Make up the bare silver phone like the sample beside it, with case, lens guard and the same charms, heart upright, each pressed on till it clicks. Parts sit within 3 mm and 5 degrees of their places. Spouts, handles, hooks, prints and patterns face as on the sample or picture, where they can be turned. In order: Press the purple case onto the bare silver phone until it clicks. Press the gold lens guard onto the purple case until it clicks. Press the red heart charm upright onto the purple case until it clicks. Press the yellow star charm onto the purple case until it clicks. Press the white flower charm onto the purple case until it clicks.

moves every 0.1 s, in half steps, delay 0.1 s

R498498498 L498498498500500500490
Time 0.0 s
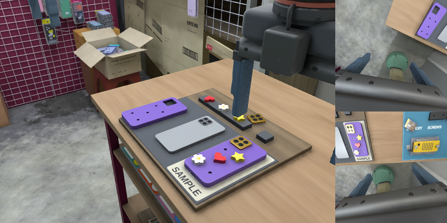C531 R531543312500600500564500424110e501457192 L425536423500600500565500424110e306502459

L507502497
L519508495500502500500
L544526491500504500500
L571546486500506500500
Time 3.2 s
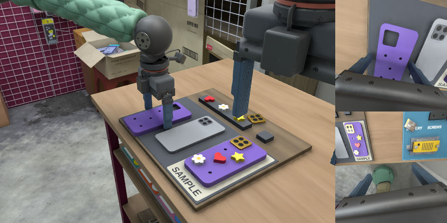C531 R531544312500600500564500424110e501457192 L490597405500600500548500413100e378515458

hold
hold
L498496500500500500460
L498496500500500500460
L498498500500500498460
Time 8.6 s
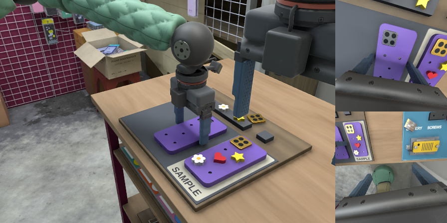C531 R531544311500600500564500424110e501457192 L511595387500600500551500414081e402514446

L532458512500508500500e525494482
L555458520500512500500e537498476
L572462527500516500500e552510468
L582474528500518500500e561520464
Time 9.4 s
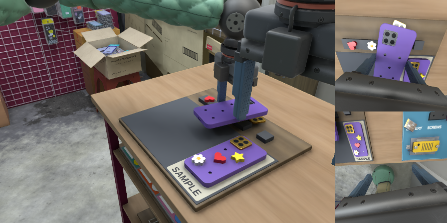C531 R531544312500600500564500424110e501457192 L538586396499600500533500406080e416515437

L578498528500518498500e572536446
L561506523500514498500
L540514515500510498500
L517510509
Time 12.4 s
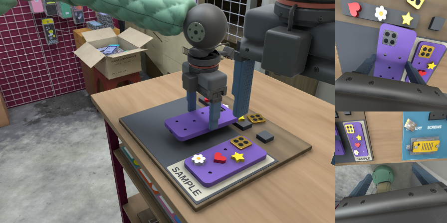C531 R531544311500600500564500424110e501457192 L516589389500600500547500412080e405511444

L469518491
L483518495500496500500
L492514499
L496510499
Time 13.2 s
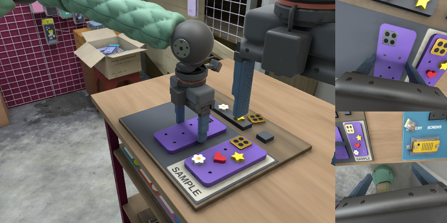C531 R531544311500600500564500424110e501457192 L511595387500600500551500414080e402514446

hold
L498498500498500500513
hold
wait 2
L498490500
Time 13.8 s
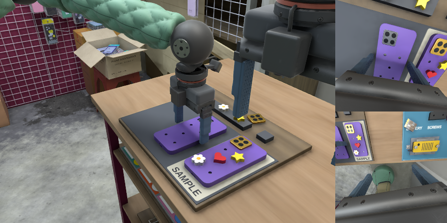C531 R531544311500600500564500424110e501457192 L511595387500600500551500414093e402514447

L496478499
L506464503500502500500e510490492
L521458510500506500500e519490485
L544462516500510500500e532498479
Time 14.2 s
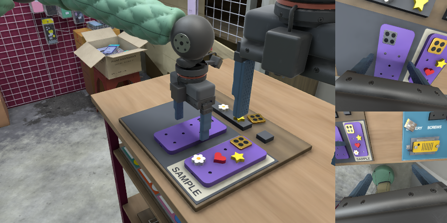C531 R531544311500600500564500424110e501457192 L511592387500600500551500414093e401512446

L565472523500514500500
L580482528500518500460
L580494530502518500460
L582498530502518498460e566528459
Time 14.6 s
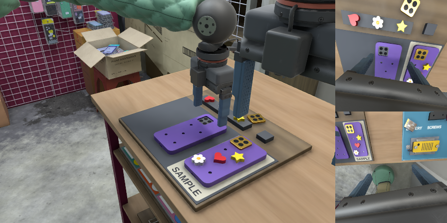C531 R531544311500600500564500424110e501457192 L524586391499600499542500409093e409512441

L582496530500518498475e567526455
L582496528500520498500e569530451
L580498528500518498500e570532447
L571504526500516498500
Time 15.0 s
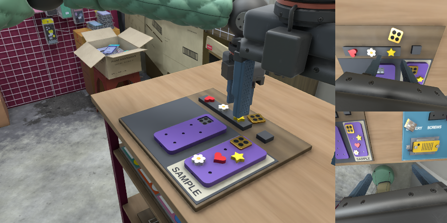C531 R531544311500600500564500424110e501457192 L542586398499600499529500404052e421517433

L551514521500512498500
L528516513502508498500
L509506506
hold
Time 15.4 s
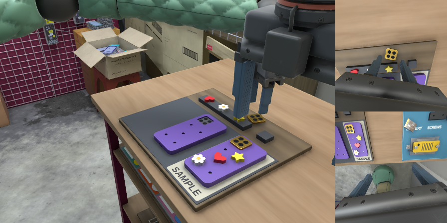C531 R531544312500600500564500424110e501457192 L554589402499600500520500402050e429521426

hold
hold
L498522498
L498544498
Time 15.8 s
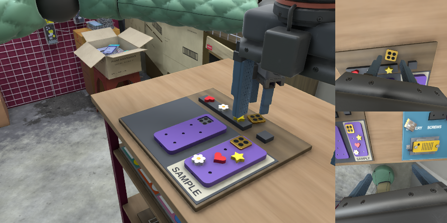C531 R531544311500600500564500424110e501457192 L554589402500600500520500402050e430521426

L496542499
L498522502
L496506499
L496502497
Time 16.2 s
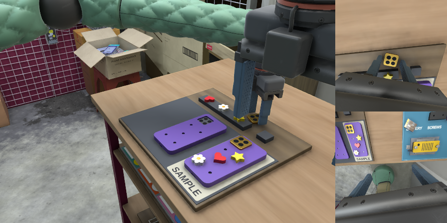C531 R531544312500600500564500424110e501457192 L555597402500600500520500402050e430526427

L496500499500498500500
hold
hold
L498496500500500500460
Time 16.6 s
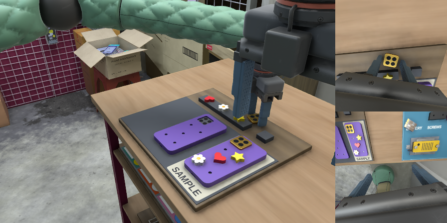C531 R531544311500600500564500424110e501457192 L554598402500600500521500402050e430526427

L498496500500500500460
L496496499500500498460
L496496499498500498490e510508492
L496492501498500500490
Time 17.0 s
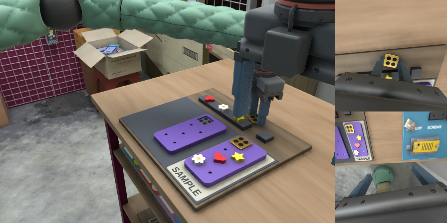C531 R531544311500600500564500424110e501457192 L554598402500600500521500402036e430526427

L498474502500500500490
L496456499
L482450497500496500500
L464454496500490500500
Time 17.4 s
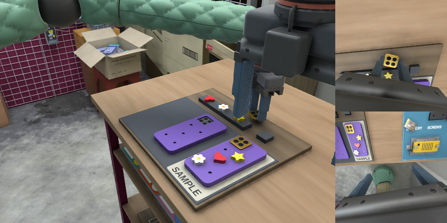C531 R531544312500600500564500424110e501457192 L554593402500600500521500402036e430524427

L440468494500484500500e467478525
L422480493500480500500e455478535
L412490491500478500500e453484538
L415496489498476502500e453492537
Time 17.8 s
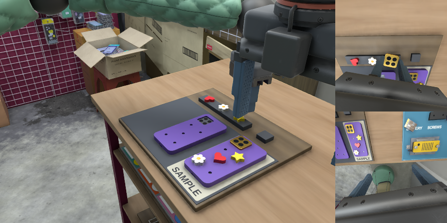C531 R531544312500600500564500424110e501457192 L543587400501600501531500405036e421517433

L415500487498476502500e453494535
L419504488500478502500e456498531
L437512491500482500500e470506523
L454516494500488500500e481510515
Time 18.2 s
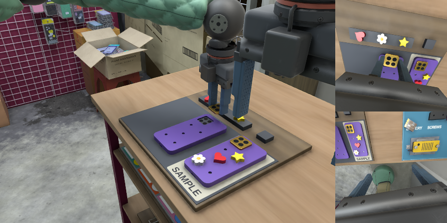C531 R531544311500600500564500423110e501457192 L526587398500600500547500411036e408513442

L476512498
hold
L496498499
L496496499500498500500
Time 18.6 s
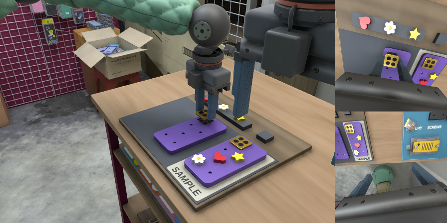C531 R531544311500600500564500424110e501457192 L521590397500600500551500414036e405513445

hold
hold
hold
hold
L500506502
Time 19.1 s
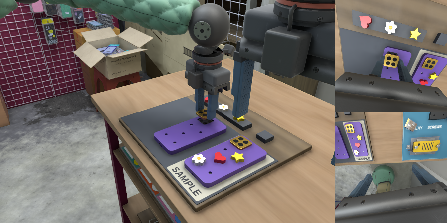C531 R531544312500600500564500424110e501457192 L520590397500600500552500415036e404513445

L500514502500502500500
L500516502
L498510500
L498506500
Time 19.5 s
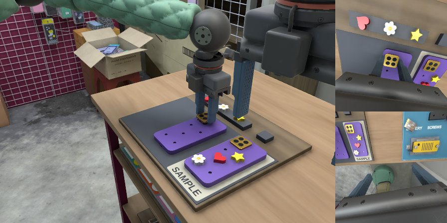C531 R531544312500600500564500424110e501457192 L521593398500600500551500414036e405515445

L496506499
L496506499
L498508502
L498514502
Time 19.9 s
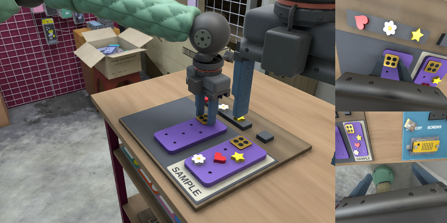C531 R531544311500600500564500424110e501457192 L521594397500600500551500414036e405516445

L498520502
L498528502
L496538501e513524498
L496538501e515522496
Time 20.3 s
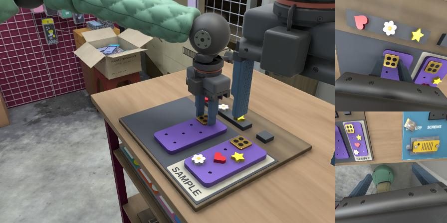C531 R531543311500600500564500424110e501457192 L521595397500600500551500414036e405517445

R500498502 Le515524496
hold
hold
L496518501
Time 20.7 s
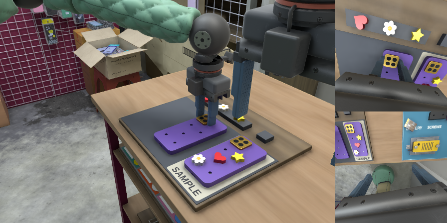C531 R531544311500600500564500424110e501457193 L521595397500600500551500414036e406517445

L496502501500500500510
L496498501500500500508
hold
L494498497
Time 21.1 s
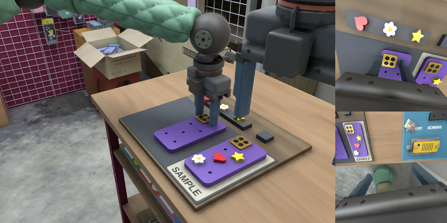C531 R531544312500600500564500424110e501457192 L521595398500600500551500414046e405517445

L494496497
L496486497e509496493
L497472504500502500500
L501460516500510500500
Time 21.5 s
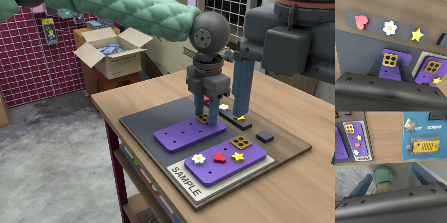C531 R531543312500600500564500424110e501457192 L521593397500600500551500414044e405516445

L504460535500520500500
L510468561500532500500
L513480579500542500493e501520504
L516490592500550500500e503526505
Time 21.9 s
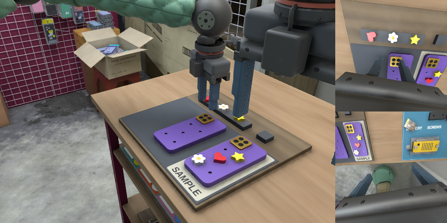C531 R531543311500600500564500424110e501457192 L523586407500600500535500406044e403514446

L515498588500550500500e508530503
L513508567500540500500e512530500
L507514544500526498500
L502510523502514498500
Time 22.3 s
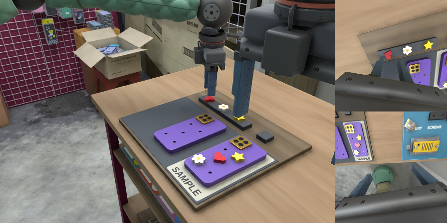C531 R531544312500600500564500424110e501457192 L526587423500600499504499400037e402518447

hold
L498498500500500500500
hold
L496500499
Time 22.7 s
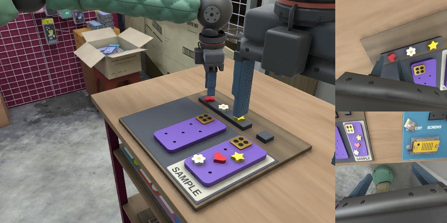C531 R531544311500600500564500424110e501457192 L527588425500600500501500400037e402519448

L496512499
L496526501
L496528501
L498520500
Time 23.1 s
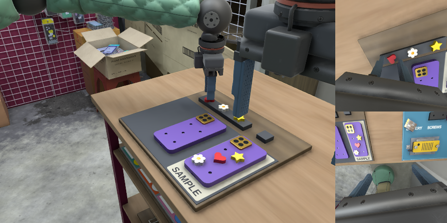C531 R531544311500600500564500424110e501457192 L526592425500600500501500400037e402521448

L498508500
L496502499500498500463
L496500499
hold
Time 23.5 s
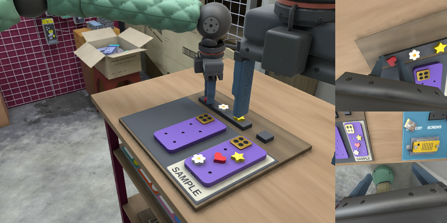C531 R531544311500600500564500424110e501457192 L526595425500600500502500400037e402523448

L498498502
hold
hold
L498496500
L498484500
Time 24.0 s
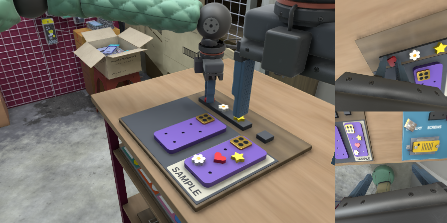C531 R531544311500600500564500424110e501457192 L527595425500600500502500400023e402523448

L496470497e510490492
L491460492500488498500
L487458482500472500500
L480472464500446500500
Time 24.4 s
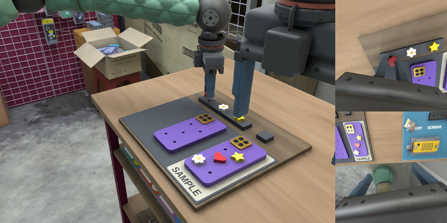C531 R531544311500600500564500424110e501457192 L526589424500600500508500400023e402520448

L472486449500424500500e501480494
L468494442500414500500e499476494
L466494439500410500500e503478492
L466496439500408500500e503482492
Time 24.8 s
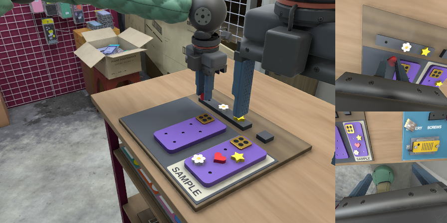C531 R531544311500600500564500424110e501457192 L521587413500600500558500419023e400514448

L466498441498408500500e506480491
L466498439498408500500e506478489
L468496440498408500500e508476487
L468496440500408500500e508478487
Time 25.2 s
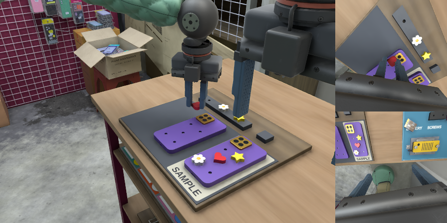C531 R531544311500600500564500424110e501457192 L514587400500600500596500472023e398507446

L468496442500410500500e511474484
L469500446500416500500e511474484
L474502453498428500500e513480484
L479510468498450500500
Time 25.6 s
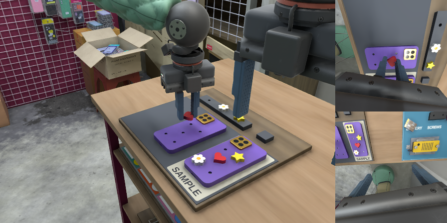C531 R531543311500600500564500424110e501457192 L508587388500600500594500533023e398500444

L487516482500468500500
L493512491
L496504497500496500500
hold
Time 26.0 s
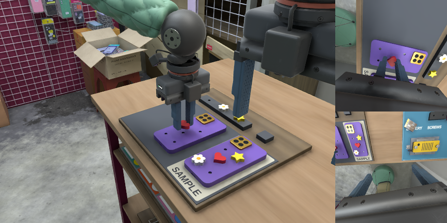C531 R531544312500600500564500424110e501457192 L506590385500600500586500551023e399498442

hold
hold
hold
L498506500500496500500
L498514500500494500500
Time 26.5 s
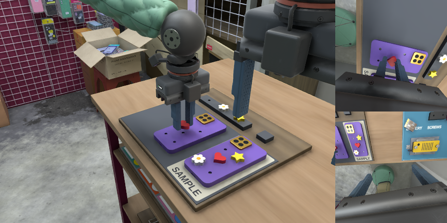C531 R531544311500600500564500424110e501457192 L506590385500600500586500552023e399498442

L498514500
L498508500
L496506499
L496504499
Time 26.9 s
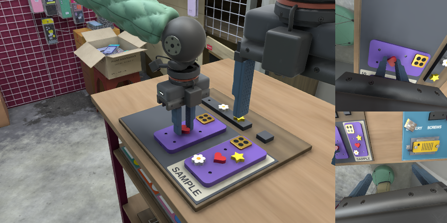C531 R531544312500600500564500424110e501457192 L506593385500600500584500554023e400499442

L498504502
L498508502
L498514502
L498520502
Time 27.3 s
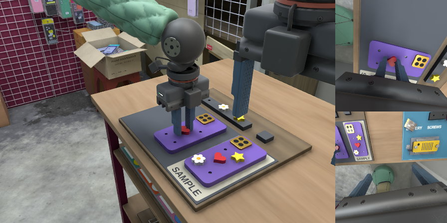C531 R531543311500600500564500424110e501457192 L506594385500600500584500554023e400500442

L498530502
L496538501
L496538501
L496534501
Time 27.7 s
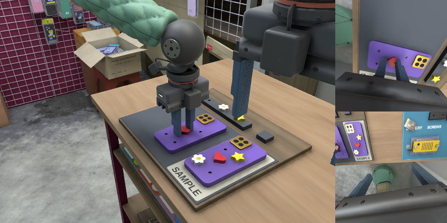C531 R531543311500600500564500424110e501457192 L506595385501600500584499554024e400501443

hold
hold
L496540501e517518497
L496546501
L496548501
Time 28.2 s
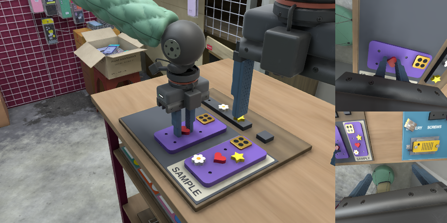C531 R531543311500600500564500424110e501457193 L506595385500600500584500554023e401501442

hold
hold
L496524501
L496504501500500500510
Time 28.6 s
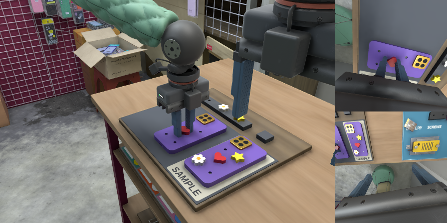C531 R531544311500600500564500424110e501457193 L506595385500600500584500554023e401500442

L496498501500500500507
hold
hold
L494496497
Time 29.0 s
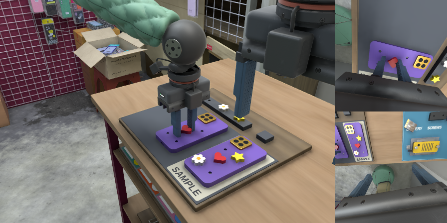C531 R531544312500600500564500424110e501457192 L506595385500600500584500554030e400500442

L496484497
L498472500
L498476502
L496488501
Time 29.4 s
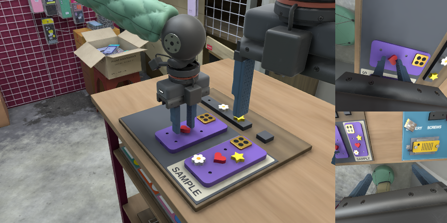C531 R531543311500600500564500424110e501457192 L506591385500600500584500554030e399499442

hold
L498496500
L498498500500500500470
hold
hold
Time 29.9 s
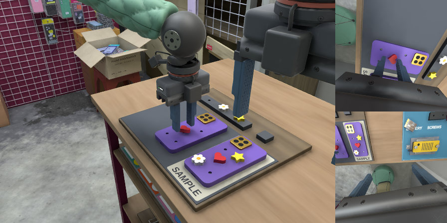C531 R531543311500600500564500424110e501457192 L506590385500600500584500554030e399498442

hold
hold
hold
hold
L498502500
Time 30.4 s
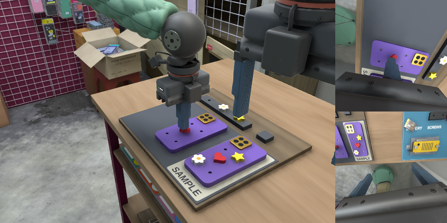C531 R531544311500600500564500424110e501457192 L506591385500600500584500554000e399498442

L498508500
L498510500
L496516499
L496520499e513514498
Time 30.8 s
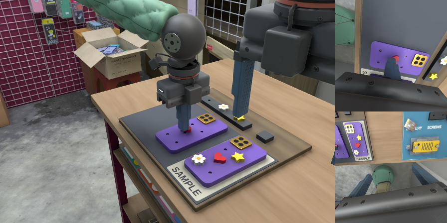C531 R531543311500600500564500424110e501457192 L506592385500600500584500554000e400499442

L496530499
L496540501
L496548501
hold
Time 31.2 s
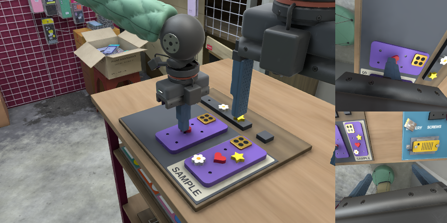C531 R530543311500600500564500424110e501457192 L506592385501600501584498554000e400499442

L496548501
hold
hold
L496530501
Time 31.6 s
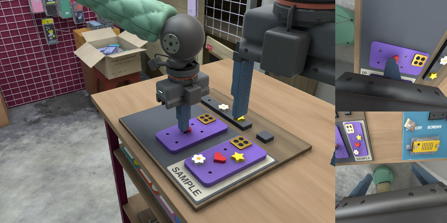C531 R531544311500600500564500424110e502457193 L506592385501600501584498554000e400499442

L496512501
L496502501
L496494499
L496484499e505496497
